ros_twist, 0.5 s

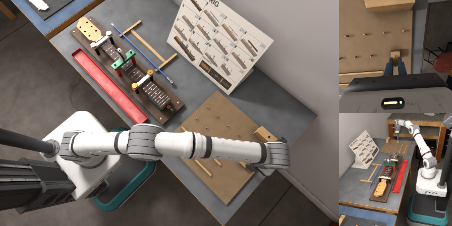R 508 -522 65, 0 0 -100, 0 -100 0, 11. Camera 251 -363 891, 20 23 -95, 72 -70 -2

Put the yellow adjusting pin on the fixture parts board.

twist: {linear: {x: 0.001, y: -0.001, z: -0.005}, angular: {x: 0.00, y: 0.00, z: 0.00}}
gripper: {position: 0.024}
